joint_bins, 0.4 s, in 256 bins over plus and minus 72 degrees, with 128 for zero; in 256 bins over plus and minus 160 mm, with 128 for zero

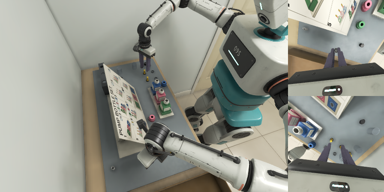R joints 109 38 -122 87 107 -72 -3, 520 -239 117, 0 1 -100, 71 -71 -1, 43. L joints 110 52 -121 89 103 -76 -16, 505 336 123, 0 0 -100, -74 -67 0, 13. Torso joints 366. Base. Camera 541 467 754, -1 -59 -81, -100 3 -1

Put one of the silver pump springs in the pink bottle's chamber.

128 128 128 128 128 128 128 86 133 111 131 142 133 129 150 17 129 128 128 128
